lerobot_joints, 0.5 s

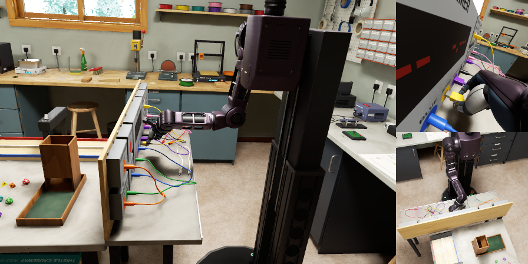R joints 3 -2 -8 90 -46 -76 111, 463 -217 81, 45 -5 -89, 0 -100 6, 5, tips 13 27 104, 13 53 106, 5 37 54, -9 35 48, -18 35 44. Torso joints 820. Base. Camera 345 947 611, -8 -92 -38, -100 6 6
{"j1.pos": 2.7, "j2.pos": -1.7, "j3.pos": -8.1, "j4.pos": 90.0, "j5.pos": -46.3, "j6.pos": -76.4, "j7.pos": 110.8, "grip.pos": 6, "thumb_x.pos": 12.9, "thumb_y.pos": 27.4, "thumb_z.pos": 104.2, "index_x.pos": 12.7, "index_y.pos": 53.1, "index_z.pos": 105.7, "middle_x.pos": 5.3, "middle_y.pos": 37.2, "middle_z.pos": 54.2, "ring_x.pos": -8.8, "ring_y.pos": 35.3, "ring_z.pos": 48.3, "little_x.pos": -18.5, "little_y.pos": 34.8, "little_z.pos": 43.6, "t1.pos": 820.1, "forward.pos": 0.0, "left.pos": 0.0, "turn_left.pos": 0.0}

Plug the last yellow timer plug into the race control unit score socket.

{"j1.pos": 3.7, "j2.pos": -1.9, "j3.pos": -8.0, "j4.pos": 88.5, "j5.pos": -46.4, "j6.pos": -76.2, "j7.pos": 111.0, "grip.pos": 0, "thumb_x.pos": 14.2, "thumb_y.pos": 34.5, "thumb_z.pos": 102.1, "index_x.pos": 13.7, "index_y.pos": 45.2, "index_z.pos": 102.7, "middle_x.pos": 5.2, "middle_y.pos": 37.3, "middle_z.pos": 54.5, "ring_x.pos": -8.9, "ring_y.pos": 35.3, "ring_z.pos": 48.3, "little_x.pos": -18.1, "little_y.pos": 34.8, "little_z.pos": 43.7, "t1.pos": 820.1, "forward.pos": 0.0, "left.pos": 0.0, "turn_left.pos": 0.0}
